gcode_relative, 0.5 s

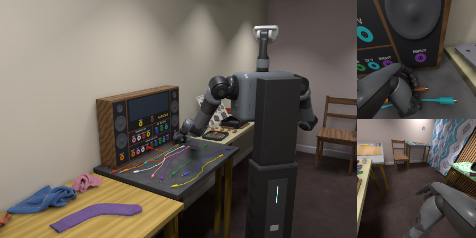R 528 -305 222, 44 12 -89, 3 -99 -12, 71, tips 17 -13 122, 29 105 124, 6 44 75, -13 40 67. L 682 291 -2, 34 -30 -89, -49 -87 11, 1, tips 17 -32 107, 25 -55 108, 6 -44 69, -13 -40 61. Base. Camera -1308 739 702, 95 -20 -25, -21 -98 -1

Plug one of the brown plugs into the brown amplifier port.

T1 G91 G1 X0.0 Y0.6 Z-0.1
T2 G91 G1 X-12.7 Y-12.5 Z39.8 A-0.2 B-0.4 C5.0 S0.0
T2 M100 (thumb) 0.0 -0.1 0.8
T2 M100 (index) 0.9 0.5 0.8
T2 M100 (middle) 0.0 -1.1 -3.7
T2 M100 (ring) -0.1 -1.0 -1.9
